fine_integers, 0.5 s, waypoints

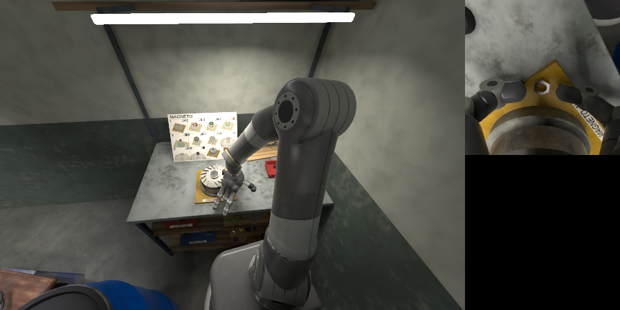R 446 20 24, -1 0 -100, -67 75 1, 34, tips 0 -31 158, 30 123 158, 0 26 159, -30 119 162. Camera 19 136 752, 69 -18 -71, -25 -97 0
44579,2014,2358,11191,-29311,-62,3407,0,-3121,15758,3034,12318,15803,0,2616,15916,-3034,11939,16167

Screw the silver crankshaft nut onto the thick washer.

44615,2054,1451,11208,-29352,-31,0,0,-1335,15046,3034,11796,16255,0,44,14644,-3034,11547,16468
